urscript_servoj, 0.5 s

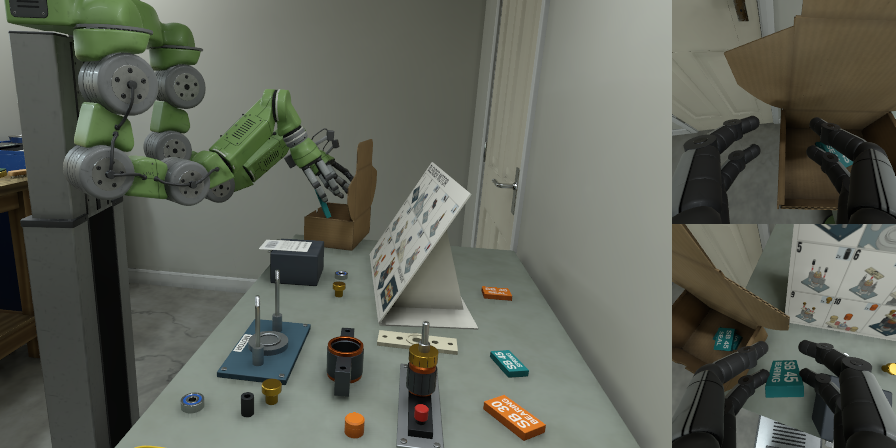R joints -44 -17 83 63 26 -124 161, 489 89 182, 52 9 -85, 16 -99 0, 33, tips 18 -25 147, 18 24 146, -18 26 147, -18 -25 147. L joints 38 -13 51 86 76 -110 82, 552 366 138, 73 -24 -64, -32 -95 0, 55, tips 18 36 146, 18 -35 146, -18 -36 147, -18 35 147. Torso joints 708. Base. Camera 474 -1178 432, 3 97 -26, 100 -2 3
servoj([-0.7621, -0.2992, 1.4409, 1.0928, 0.4524, -2.1723, 2.8015]) # right
rq_move(189) # right
set_thumb([0.018, -0.025, 0.147]) # right
set_index([0.018, 0.024, 0.146]) # right
set_middle([-0.018, 0.026, 0.147]) # right
set_ring([-0.018, -0.025, 0.147]) # right
servoj([0.6700, -0.2278, 0.8956, 1.4955, 1.3221, -1.9272, 1.4240]) # left
rq_move(143) # left
set_thumb([0.018, 0.036, 0.146]) # left
set_index([0.018, -0.035, 0.146]) # left
set_middle([-0.018, -0.036, 0.147]) # left
set_ring([-0.018, 0.035, 0.147]) # left
set_torso([0.708])
set_base([0.000, 0.000, 0.0000])

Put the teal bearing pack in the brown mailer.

servoj([-0.7620, -0.2982, 1.4411, 1.0917, 0.4528, -2.1728, 2.8017]) # right
rq_move(188) # right
set_index([0.018, 0.025, 0.147]) # right
set_middle([-0.018, 0.009, 0.142]) # right
set_ring([-0.018, -0.009, 0.142]) # right
servoj([0.6607, -0.2221, 0.8570, 1.4849, 1.2906, -1.8734, 1.3755]) # left
rq_move(163) # left
set_thumb([0.018, 0.031, 0.146]) # left
set_index([0.018, -0.030, 0.146]) # left
set_middle([-0.018, -0.031, 0.147]) # left
set_ring([-0.018, 0.030, 0.147]) # left
